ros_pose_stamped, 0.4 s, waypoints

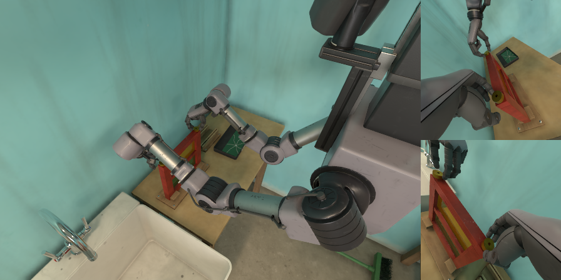R 626 -123 1068, 0 1 -100, 92 40 0, 25, tips 13 28 124, 23 70 126, 5 67 124, -11 40 64, -27 38 57. L 638 140 1070, 1 0 -100, -18 98 0, 35, tips 14 -23 124, 23 -77 126, 5 -70 125, -11 -40 66, -27 -37 59. Base. Camera 129 548 1828, 37 -60 -71, -84 -54 1
right_pose: {position: {x: 0.6261, y: -0.1228, z: 1.0683}, orientation: {x: -0.548, y: -0.836, z: -0.003, w: 0.002}}
right_gripper: {position: 0.0251}
right_thumb: {thumb_x: 0.0126, thumb_y: 0.0283, thumb_z: 0.1239}
right_index: {index_x: 0.0225, index_y: 0.0698, index_z: 0.1257}
right_middle: {middle_x: 0.0050, middle_y: 0.0671, middle_z: 0.1242}
right_ring: {ring_x: -0.0114, ring_y: 0.0401, ring_z: 0.0639}
right_little: {little_x: -0.0272, little_y: 0.0380, little_z: 0.0569}
left_pose: {position: {x: 0.6376, y: 0.1401, z: 1.0702}, orientation: {x: -0.090, y: 0.996, z: -0.002, w: 0.004}}
left_gripper: {position: 0.0349}
left_thumb: {thumb_x: 0.0142, thumb_y: -0.0234, thumb_z: 0.1244}
left_index: {index_x: 0.0232, index_y: -0.0769, index_z: 0.1259}
left_middle: {middle_x: 0.0050, middle_y: -0.0698, middle_z: 0.1249}
left_ring: {ring_x: -0.0113, ring_y: -0.0403, ring_z: 0.0663}
left_little: {little_x: -0.0270, little_y: -0.0373, little_z: 0.0591}
base: {forward: 0.0000, left: 0.0000, turn_left: 0.000}

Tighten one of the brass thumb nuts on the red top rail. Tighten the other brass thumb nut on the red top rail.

right_pose: {position: {x: 0.6255, y: -0.1220, z: 1.0680}, orientation: {x: -0.547, y: -0.837, z: -0.002, w: 0.002}}
right_gripper: {position: 0.0234}
right_thumb: {thumb_x: 0.0134, thumb_y: 0.0296, thumb_z: 0.1229}
right_index: {index_x: 0.0226, index_y: 0.0693, index_z: 0.1257}
right_middle: {middle_x: 0.0050, middle_y: 0.0680, middle_z: 0.1246}
right_ring: {ring_x: -0.0114, ring_y: 0.0401, ring_z: 0.0640}
right_little: {little_x: -0.0272, little_y: 0.0380, little_z: 0.0570}
left_pose: {position: {x: 0.6056, y: 0.1283, z: 1.0678}, orientation: {x: -0.088, y: 0.996, z: 0.000, w: 0.001}}
left_gripper: {position: 0.0303}
left_thumb: {thumb_x: 0.0145, thumb_y: -0.0240, thumb_z: 0.1243}
left_index: {index_x: 0.0221, index_y: -0.0670, index_z: 0.1247}
left_middle: {middle_x: 0.0050, middle_y: -0.0702, middle_z: 0.1250}
left_ring: {ring_x: -0.0113, ring_y: -0.0403, ring_z: 0.0664}
left_little: {little_x: -0.0270, little_y: -0.0373, little_z: 0.0592}
base: {forward: 0.0000, left: 0.0001, turn_left: 0.000}
